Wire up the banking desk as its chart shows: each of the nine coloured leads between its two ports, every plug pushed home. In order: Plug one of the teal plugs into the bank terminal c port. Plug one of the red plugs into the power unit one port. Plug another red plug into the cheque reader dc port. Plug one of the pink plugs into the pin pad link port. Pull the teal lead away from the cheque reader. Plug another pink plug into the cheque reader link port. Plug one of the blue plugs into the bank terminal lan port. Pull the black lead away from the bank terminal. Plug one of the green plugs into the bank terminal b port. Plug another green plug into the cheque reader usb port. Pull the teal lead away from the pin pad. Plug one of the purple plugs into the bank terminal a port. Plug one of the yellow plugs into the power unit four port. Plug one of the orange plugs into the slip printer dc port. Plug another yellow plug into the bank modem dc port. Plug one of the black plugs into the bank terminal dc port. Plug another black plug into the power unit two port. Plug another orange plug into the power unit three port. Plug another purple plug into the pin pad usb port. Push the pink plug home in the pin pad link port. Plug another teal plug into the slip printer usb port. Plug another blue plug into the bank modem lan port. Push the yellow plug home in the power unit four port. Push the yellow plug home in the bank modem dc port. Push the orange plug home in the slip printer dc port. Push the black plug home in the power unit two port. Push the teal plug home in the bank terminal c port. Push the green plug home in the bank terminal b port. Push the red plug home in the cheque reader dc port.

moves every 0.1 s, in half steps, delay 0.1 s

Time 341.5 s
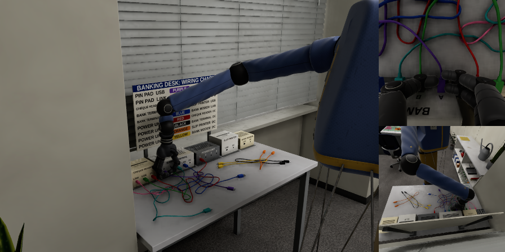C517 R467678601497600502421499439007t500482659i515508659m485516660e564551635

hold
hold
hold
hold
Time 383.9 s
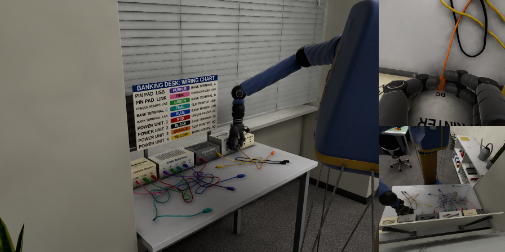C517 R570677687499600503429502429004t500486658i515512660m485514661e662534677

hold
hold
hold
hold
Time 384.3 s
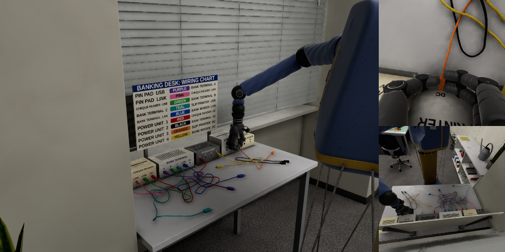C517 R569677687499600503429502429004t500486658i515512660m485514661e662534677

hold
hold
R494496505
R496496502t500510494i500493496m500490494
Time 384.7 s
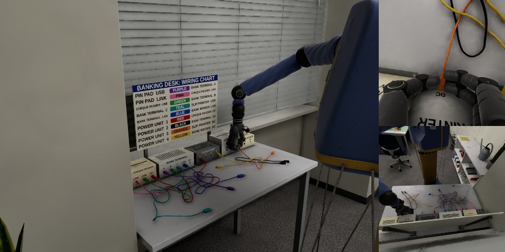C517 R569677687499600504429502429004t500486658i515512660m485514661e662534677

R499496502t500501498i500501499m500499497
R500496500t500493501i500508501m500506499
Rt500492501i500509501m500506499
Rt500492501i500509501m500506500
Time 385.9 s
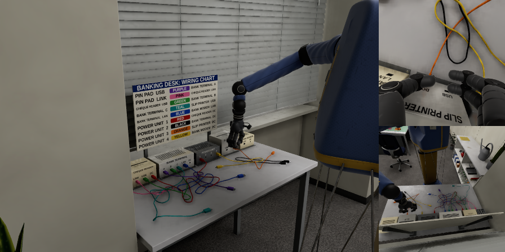C517 R566669675497600504446502416024t500476659i515523660m485523660e665531677

R430486400499430504500e440498500
R433494400499430504500
R431500401499432504500
R434506408499434504500
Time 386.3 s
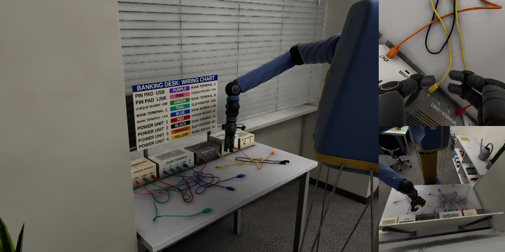C517 R551667655493600502494501400025t500476659i515523660m485523660e653530677

R443512420498442503500e433510492
R453514432498452503500e437508491
R462514447499462502500
R471512458499472502500
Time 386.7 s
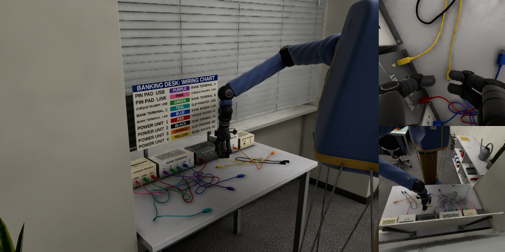C517 R539670639491600497535500406025t500476659i515523660m485523660e638532675

R482506471499482502500
R490502483499488502500
R496500489
hold
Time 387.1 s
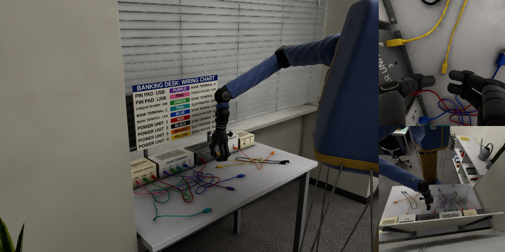C517 R535672634491600495547500411025t500476659i515523660m485523660e632534674

hold
hold
R507506498500502500500
R513516500500506500500
R520528500500510500500
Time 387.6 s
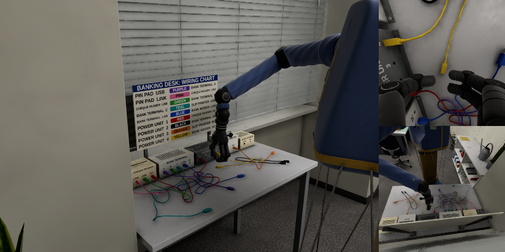C517 R536673633491599495546500411025t500476659i515523660m485523660e632534674

R524538501500510500500
R520540500502508501500
R511536498
R504524498500502500500
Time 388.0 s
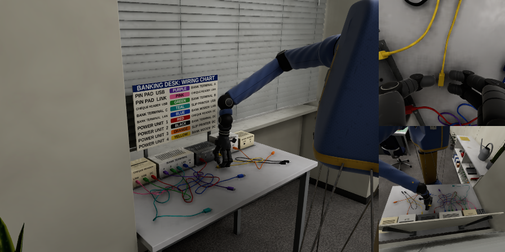C517 R540682634491599496540500408025t500476659i515523660m485523660e634539674

R501514498
hold
hold
R501502498t500506500i500497501m500495500
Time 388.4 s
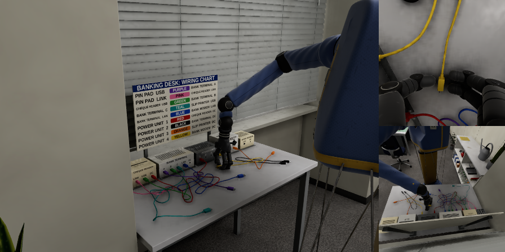C517 R540684634491600496539500408024t500476658i515522659m485523660e633541673

hold
hold
Rt500503500i500497502m500495500
Rt500502500i500497502m500495500
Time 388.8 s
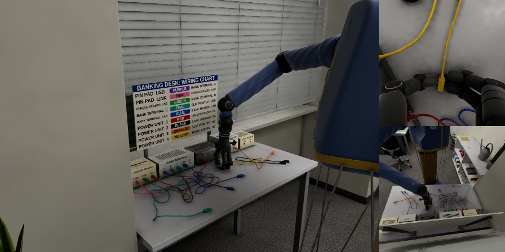C517 R540684634491600496539500408015t500481658i515520658m485518660e633541673

Rt500502500i500497502m500495500
Rt500503500i500497501m500495500
Rt500499500i500497501m500499500
Ri500497502m500501500
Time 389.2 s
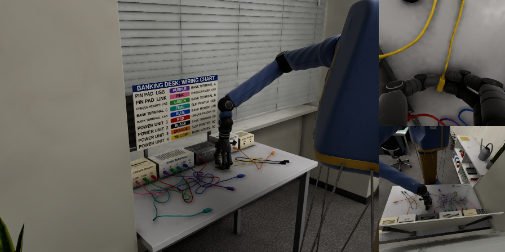C517 R540684634491600496539500408009t500483658i515516658m485514660e633541673

Ri500497502
Ri500497502
Ri500497502
Ri500497501
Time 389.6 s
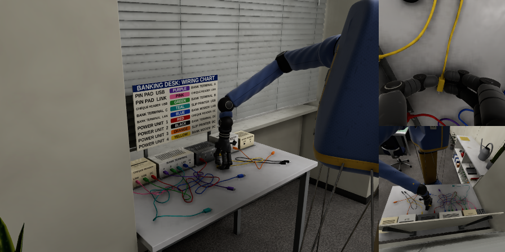C517 R540684634491600496539500408010t500482658i515513659m485515660e633541673

Ri500497501
Rt500501500i500501501
Rt500506498i500498500m500495498
Rt500511494i500494497m500490495
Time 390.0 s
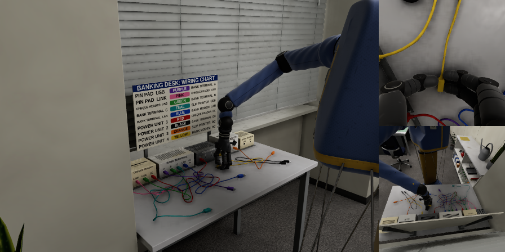C517 R540684634491600496539500408009t500482658i515511659m485515660e633541673

Rt500515492i500490495m500487493
hold
Ri500490496
hold
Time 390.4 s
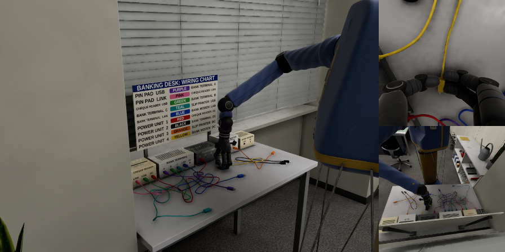C517 R540685634491600496539500408005t500485657i515511658m485513660e633541673

Rm500488494
Ri500490496
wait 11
R500490497
R501478498e503488502
R501458498t500512493e506476505
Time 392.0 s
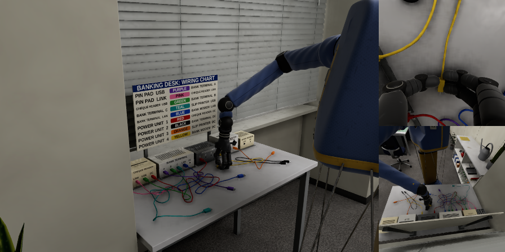C517 R540684634491600496539500408005t500484658i515511658m485513660e633541673

R504440498t500510495i500493497m500491496
R514432508500506500500
R528432523500514500500t500511494i500492496m500490495
R546436545500524500500t500513493i500490495m500488494
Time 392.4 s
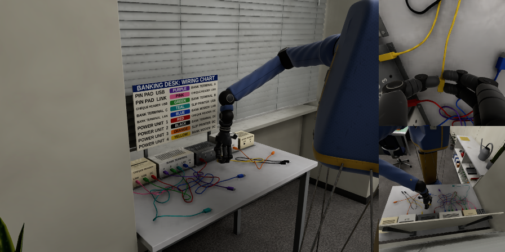C517 R542674635491599496538500407005t500484658i515511659m485514660e638535675

R565442561500532500500t500514491i500489494m500487493
R575448571500538500500t500514492i500489495e600472507
R578456576501540498500e598476503
R580468577500540497500e596482499
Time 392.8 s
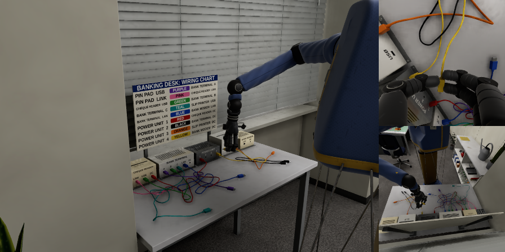C517 R554661647489599499516500401005t500485658i515511659m485513660e657528677

R581478578500542500500e595488493
R582488581500542500500
R584496581501542498500t500513492i500490495m500488494
R584504581501542498500t500513493
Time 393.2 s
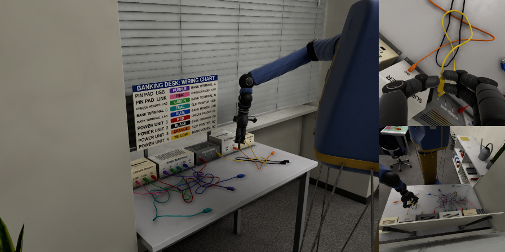C517 R571656665489599501485500401005t500485658i515510659m485513660e678525676

R583510580500542500500t500511494i500492496m500490495
R583518580500542500500t500513493i500491495m500488494
R580526577503542500500t500511494i500492496m500490495
R573534572503538500500
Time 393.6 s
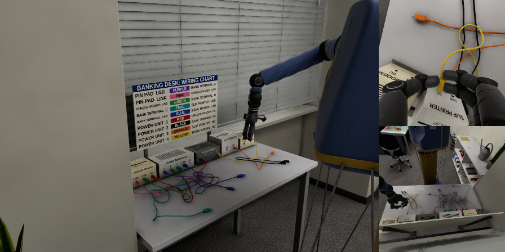C517 R589659683491600504455500411005t500484658i515510659m485513660e694525673

R568540566501534498500t500513493i500491495m500488494
R560540557500530500500t500514492i500489495m500487494
R546540549502526501500t500515491i500489494m500487493
R524536541503518500500
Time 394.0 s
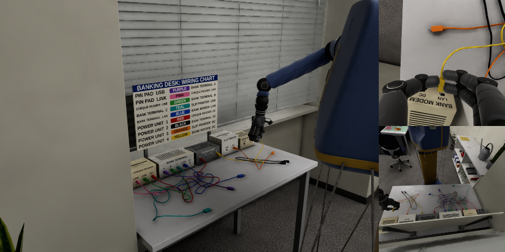C517 R604668698493600506433500425005t500485658i515510659m485513660e701525671

R504532538503510500500m500486493
R490526533502504501500e462510511
R485520526502502501500e459506512
R484512518e466504509
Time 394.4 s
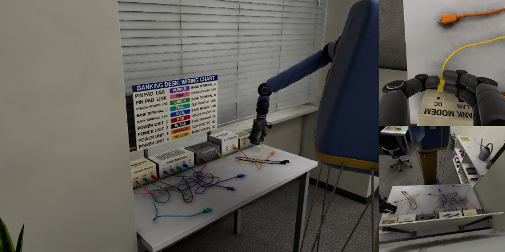C517 R606676707494600507427500432005t500485658i515510659m485513660e697527672

R491506508t500514492i500490495m500488494e479508504
R496500502t500511494i500492496m500490495
hold
hold
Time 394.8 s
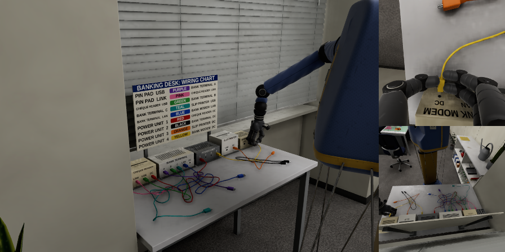C517 R604679710493599508426501432005t500484659i515510659m485513661e693528673

hold
hold
hold
R499496502497500498500
R496494505494498495500
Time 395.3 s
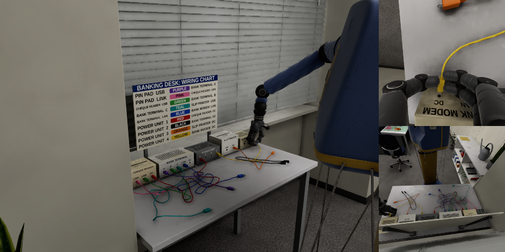C517 R603679710494599508427501432005t500484659i515510659m485513661e693528673

R492494507494498495500
R492494507
R495494506
R494496505t500512493i500491495m500489494
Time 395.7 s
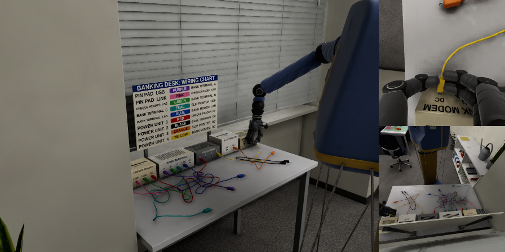C517 R602678712496600504427500432005t500484659i515510659m485513661e689528674

R494496505t500514492i500490495m500487494
R495496504t500515491i500489494m500486493
hold
hold
R492496507501502498500
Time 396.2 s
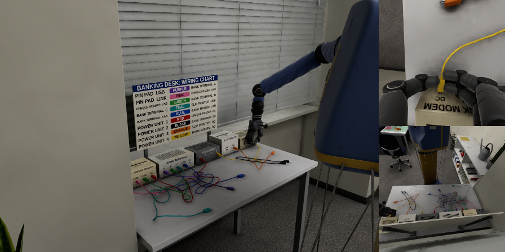C517 R602678712496600504427500431004t500485659i515510659m485513661e688529674

R487496510502504497500
R486496512504504498500
R485496514504504498500
hold
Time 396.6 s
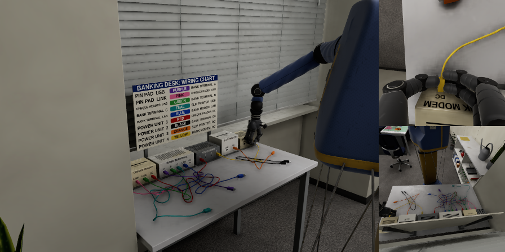C517 R601678713498600506426502433004t500485659i515510659m485513661e686529674

hold
hold
R494496505t500513492i500491495m500488493
R496496502t500506496i500499498m500495496
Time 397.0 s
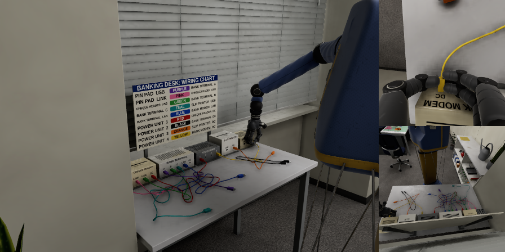C517 R601678713499600507425503434004t500485658i515510659m485513661e686529675

R499496502t500497500i500507501m500504499
R500496500t500493501i500510502m500507500
R500496497t500492501i500511502m500507500
R501494496i500507501m500506500
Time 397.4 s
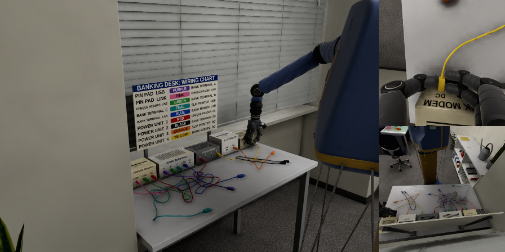C517 R601678714498600507425503434014t500481659i515517660m485517660e686529674

R502484494t500498500i500503500m500505500
R505474494t500501500
R513466482500496500500i500499500m500501500
R519464472500488500500t500498500i500502500m500501500
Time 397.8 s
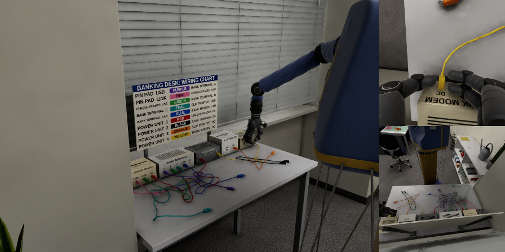C517 R602675713498600507425503433022t500477659i515521660m485523660e688528674

R522468464499472502500
R522474464499456502500i500502500
R519478462496442502500
R517480460496434502500
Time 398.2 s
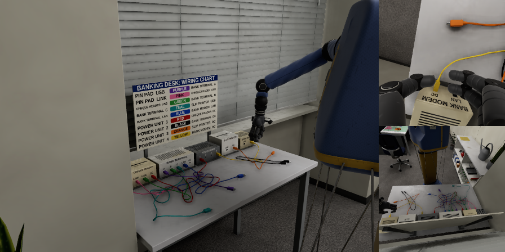C517 R606669706496600506444502417025t500475659i515523660m485524660e697526672

R517484460496432502500m500499500
R517486458496430502500
R518488456496430502500
R520490457496432499500
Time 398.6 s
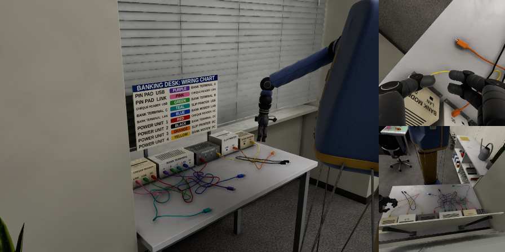C517 R609666697493600500493499400025t500475659i515523660m485523660e705524670

R518492459496430499500
R518492459496430499500
R518492459496432499500
R517492458496432499500
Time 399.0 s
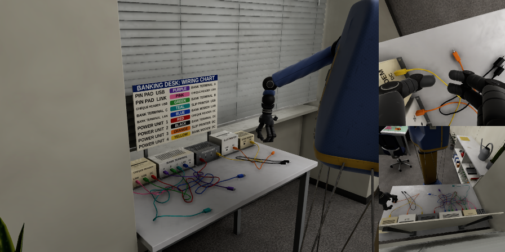C517 R613665688495600494543496410025t500475659i515523660m485523660e708524669

R517494458497430498500
R517496458497430498500
R518496456496430495500
R516496455496430495500
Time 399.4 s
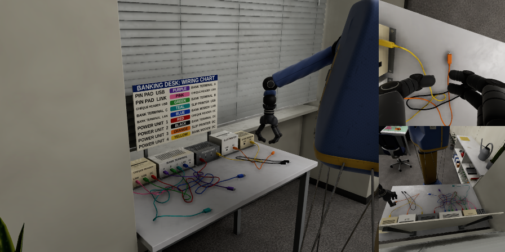C517 R617665680501599490582494444025t500475659i515523660m485523660e709524668

R515496456498432496500
R517498458498432496500e485498506
R517500458498432496500e484500508
R517500458499430494500e485502506
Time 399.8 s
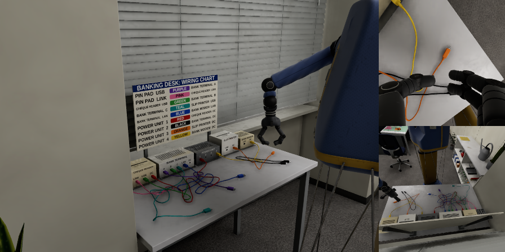C517 R621665671509599491599491492025t500475659i515523660m485523660e707524669

R518502456501430496500e486506505
R516500455501432496500e486502505
R518502453501432496500
R516504455501430496500
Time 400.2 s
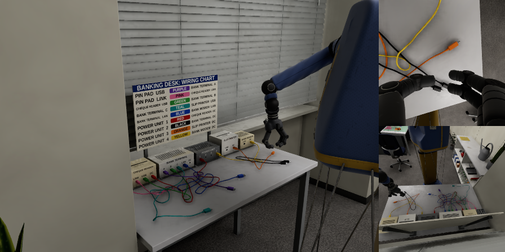C517 R624665662515599497590488543025t500475659i515523660m485523660e704524670

R519506454501432496500
R518506456502432497500
R519508454504430495500
R518508456504432498500
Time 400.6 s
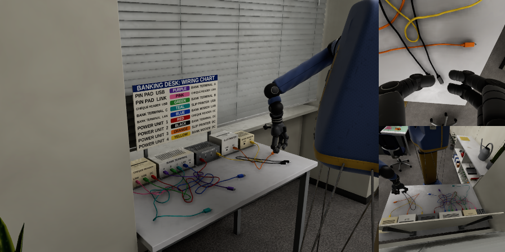C517 R628667653517598507556485581025t500475659i515523660m485523660e703525670

R517510458504436498500
R516512462504442498500
R514512468503452500500
R510510473502462501500
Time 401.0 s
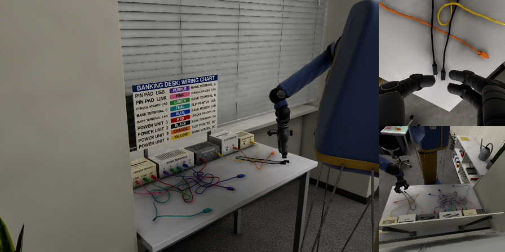C517 R632670645513598517514482597025t500475659i515523660m485523660e702527670

R509506482500476500500
R505502486500486500500
R502498494500494500500
R502498497500498500500
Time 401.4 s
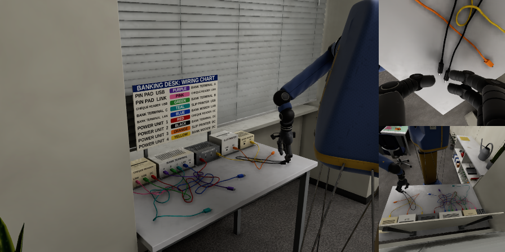C517 R633672642510598519497481598025t500475659i515523660m485523660e704527670

hold
hold
R500496497
hold
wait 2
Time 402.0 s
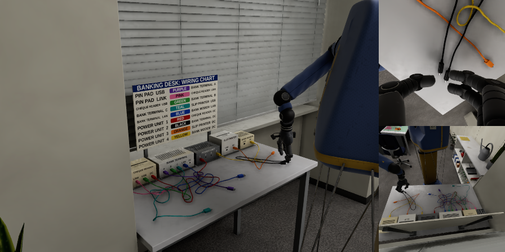C517 R633672642510598519497481598025t500475659i515523660m485523660e704527670

R497506498502502501500
R488516499500502503500
R480528500501504506500e482502507
R476536499501506508500
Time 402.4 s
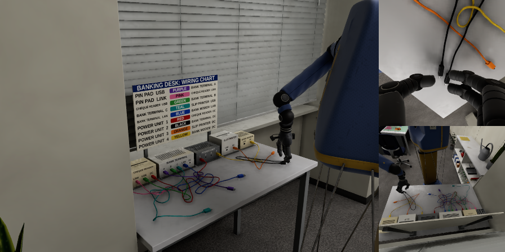C517 R631675643509598519498481598025t500475659i515523660m485523660e703528670

R481538498500506507500
R492534497
R497522498
R501514498
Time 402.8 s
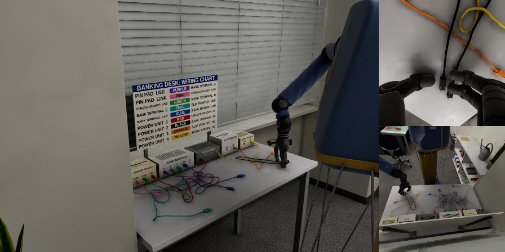C517 R628683643507598519502481598025t500475658i515523660m485523660e697530672

R501508498t500503501i500496500m500496500
Rt500504501i500495500m500495500
Ri500495500
Rt500503501i500495500m500495500
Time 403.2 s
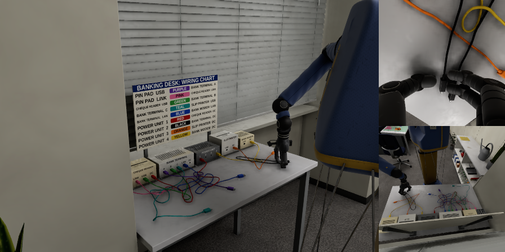C517 R628684642506598517502483598019t500478657i515520660m485519660e697530672

R502506504504500501500t500503501i500495500m500495500
Ri500495500m500495500
Rt500503501i500495500m500495500
Rt500503502i500495500m500495500
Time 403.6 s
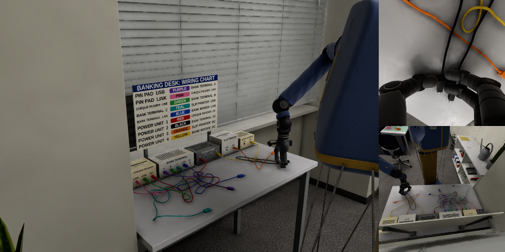C517 R628684642505598517502483598011t500481657i515514660m485514660e697530672

Rt500503502i500495500m500499500
Rt500498502i500495500m500501500
Rt500498501i500494499
Rt500504498i500496497m500494497
